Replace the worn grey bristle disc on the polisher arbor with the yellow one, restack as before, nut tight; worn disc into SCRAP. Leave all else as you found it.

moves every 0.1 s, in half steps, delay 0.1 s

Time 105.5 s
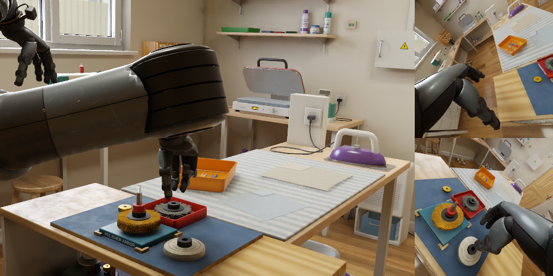C511 R486577488500600500532500595039t517519624i526574624m506575624r487540566e493514376 L396526536500600500469500405096t517513622i529394623m506393625r482393621e310521493

R521574485
R506564494
R498546499
R498528499
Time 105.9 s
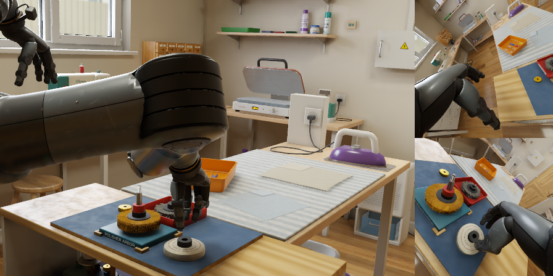C511 R492593484500600499532500595039t517519624i526574624m506575624r487540566e493517375 L396526536500600500469500405096t517513622i529394623m506393625r482393621e310521493

hold
R500502500
R500500500
hold
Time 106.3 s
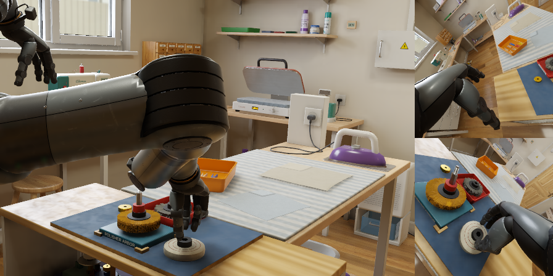C511 R492596484500600500532500595039t517519624i526574624m506575624r487540566e494517376 L396526536500600500469500405096t517513622i529394623m506393625r482393621e310521493

hold
R499510502
R499520502
R500526504500498500500
R500524504t500503500i500498500m500498500
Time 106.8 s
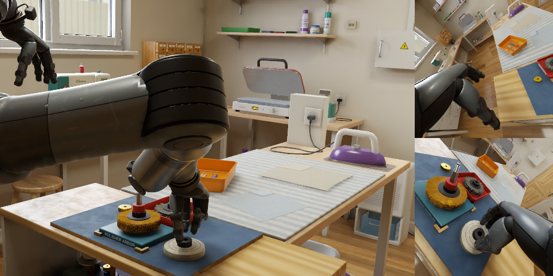C511 R491598484500600500532500595039t517519624i526574624m506575624r487540566e494517377 L396526536500600500469500405096t517513622i529394623m506393625r482393621e310521493

R499516502t500505500i499492500m500492500
R500506500t500505500i499494500m500490500
Rt500505500m500495500
Rt500499500i500498500
